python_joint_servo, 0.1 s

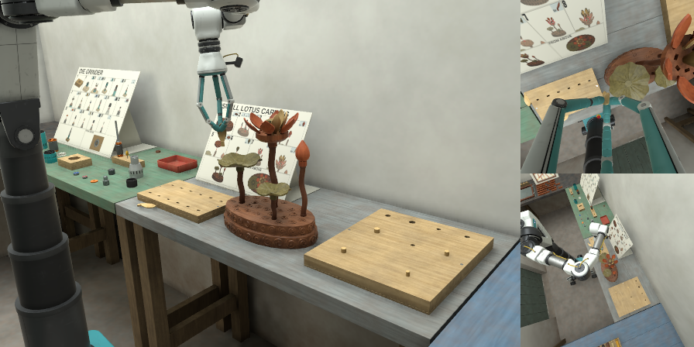R joints 92 45 -101 103 -94 86 13, 475 -176 265, -1 -11 -99, -71 -70 8, 1, tips 0 -12 198, 4 1 200, -4 1 200. Torso joints 486. Base. Camera -303 -1208 543, 63 71 -31, 74 -68 -4
arm.servo_j([1.605, 0.790, -1.758, 1.792, -1.643, 1.504, 0.228])
arm.gripper.move(0.001)
arm.move_thumb(0.000, -0.012, 0.198)
arm.move_index(0.004, 0.001, 0.200)
arm.move_middle(-0.004, 0.001, 0.200)
torso.move(0.486)
base.move(0.000, 0.000, 0.000)

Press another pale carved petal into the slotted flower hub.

arm.servo_j([1.716, 0.814, -1.730, 1.740, -1.570, 1.660, 0.035])
arm.gripper.move(0.012)
arm.move_thumb(0.000, -0.001, 0.194)
arm.move_index(-0.016, -0.009, 0.191)
arm.move_middle(0.015, -0.009, 0.190)
